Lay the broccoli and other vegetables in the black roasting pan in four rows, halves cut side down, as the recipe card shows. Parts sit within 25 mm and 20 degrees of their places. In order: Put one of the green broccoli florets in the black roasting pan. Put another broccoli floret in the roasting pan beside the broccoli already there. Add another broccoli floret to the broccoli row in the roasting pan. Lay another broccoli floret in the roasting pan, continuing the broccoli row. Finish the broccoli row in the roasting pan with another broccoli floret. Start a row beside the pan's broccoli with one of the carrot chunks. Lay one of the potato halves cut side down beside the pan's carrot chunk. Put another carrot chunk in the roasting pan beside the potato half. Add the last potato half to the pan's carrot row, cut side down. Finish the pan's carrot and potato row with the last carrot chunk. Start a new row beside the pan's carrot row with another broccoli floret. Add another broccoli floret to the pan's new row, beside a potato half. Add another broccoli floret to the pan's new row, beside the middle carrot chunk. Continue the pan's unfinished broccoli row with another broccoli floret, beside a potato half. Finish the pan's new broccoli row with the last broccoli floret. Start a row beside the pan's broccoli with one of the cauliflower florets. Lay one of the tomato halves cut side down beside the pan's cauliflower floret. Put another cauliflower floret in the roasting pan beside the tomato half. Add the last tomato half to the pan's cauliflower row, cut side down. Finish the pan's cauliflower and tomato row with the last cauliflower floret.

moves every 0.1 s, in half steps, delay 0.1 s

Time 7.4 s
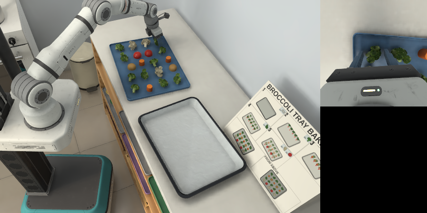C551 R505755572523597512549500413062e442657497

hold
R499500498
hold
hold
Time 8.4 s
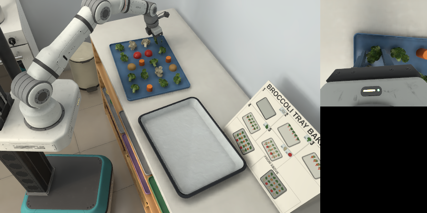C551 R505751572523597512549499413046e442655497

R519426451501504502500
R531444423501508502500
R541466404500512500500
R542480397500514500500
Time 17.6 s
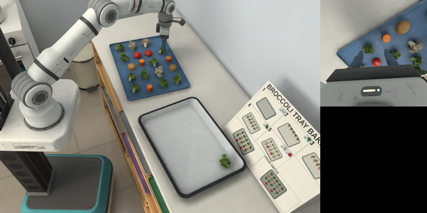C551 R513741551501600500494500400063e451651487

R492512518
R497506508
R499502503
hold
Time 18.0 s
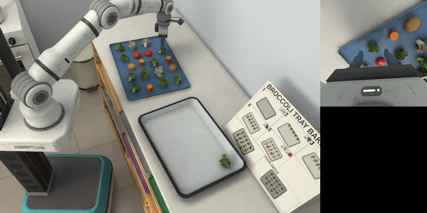C551 R512743554501600500496500400063e451655490

R500500500501500502500
hold
hold
R500516500
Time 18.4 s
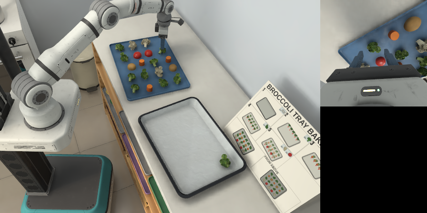C551 R512743554500600500496500400063e451656490

R502534499500502500500
R502540499
R500532500
R499526498
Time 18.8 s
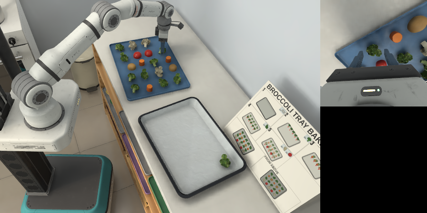C551 R512750554500600500495500400063e452659491

R499524498
R500522500
R500518500500500500479
R500510500
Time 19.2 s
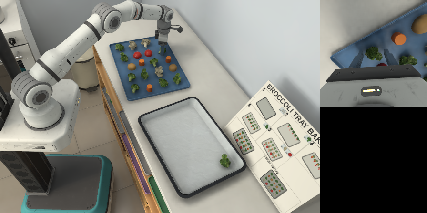C551 R512755554500600500495500400063e452661491

R500504500
hold
hold
hold
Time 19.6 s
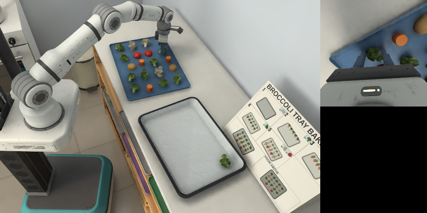C551 R512756554500600500495500400047e453662492

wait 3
R500486500
R499468498
R501440493
R507422480
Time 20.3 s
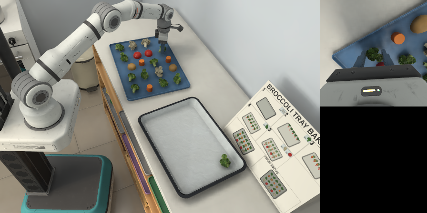C551 R512751554500600500495500400047e452660491

R519424451500496500500
R529444421500492500500
R536466403500486500500
R539480400500482500500
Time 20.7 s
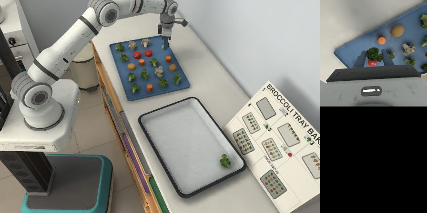C551 R517737539500600501501501400047e452645481

R540492397500480500500
R540498395499478498500
R540498395497478499500
R540498397498480501500
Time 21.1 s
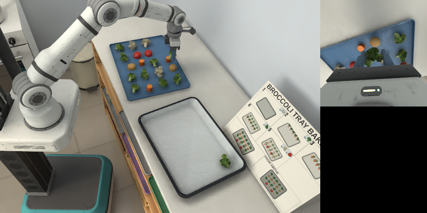C551 R525736520500600501514501401047e455639472

R540500397500480500500
R540500395499480498500
R540498395499480498500
R540500395500480500500
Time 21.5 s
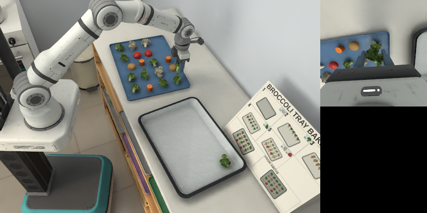C551 R534736495500600501531500405047e459635458

R540500395498480501500
R540498395498480501500
R540498397499480498500
R540500397499480498500
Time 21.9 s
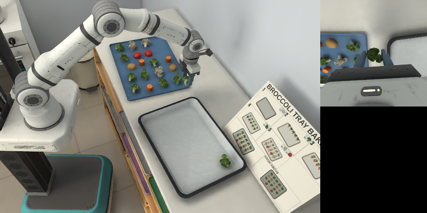C551 R543736473500600500545500411045e463634447

R540500395500478500500
R540500395500478500500
R540500395499480498500
R538500396497480499500
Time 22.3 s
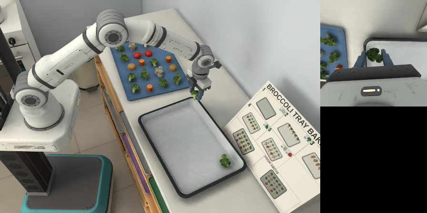C551 R550736453500600501557501418045e467636439

R538498396498480501500
R540500397500480500500
R540502395500480500500
R540504395499480498500
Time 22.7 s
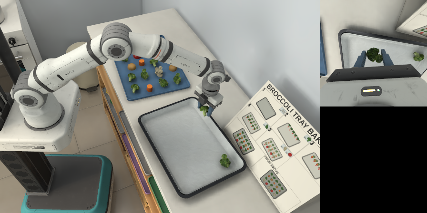C551 R559736428499600501570501429045e473643425

R538508398499480498500
R537514401499480498500
R533518411499484498500
R528522426500488500500
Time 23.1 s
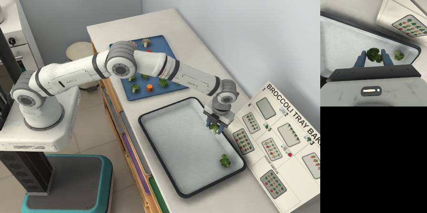C551 R566738409500600501579500438045e477650417

R519522451498492501500
R510520472
R504508490
hold
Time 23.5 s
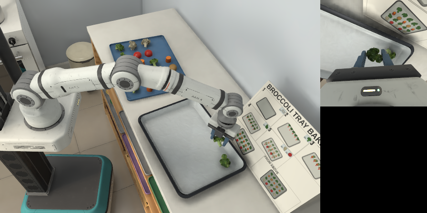C551 R570742400500600500582500442045e481660411

R500500500
hold
R500500500
R502500495
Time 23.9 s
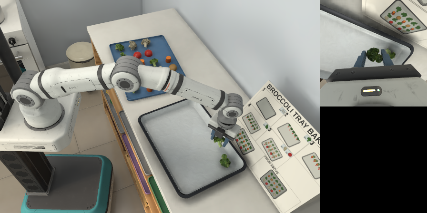C551 R570742400500600500581500442045e481660411

R505506491
R505522491
R504538494
R503546497
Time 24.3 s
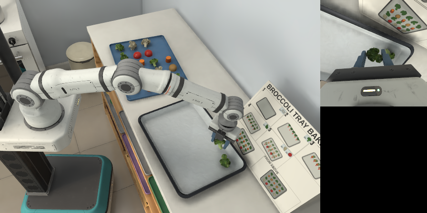C551 R571747398500600500581500442045e482664410

R501548497
R500536500
R500524500502500499510
R500512500502500499508
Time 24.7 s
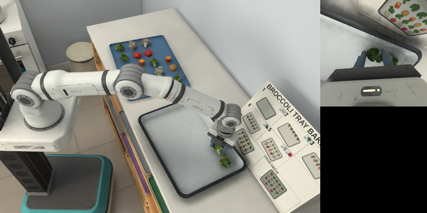C551 R571755398500600500581500442045e483668410

hold
R500500500
hold
hold
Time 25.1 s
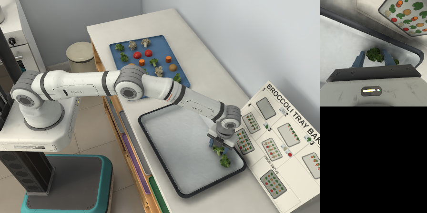C551 R571756398500600501581501442053e484668410

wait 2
R500484500
R498466501
R492438507
R479422517
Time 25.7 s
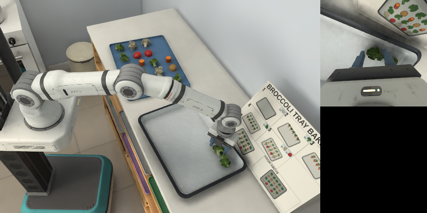C551 R571752398500600501581500442053e483667410

R455430538
R433450558498502501509
R421470571498504501500
R418484574500504500500
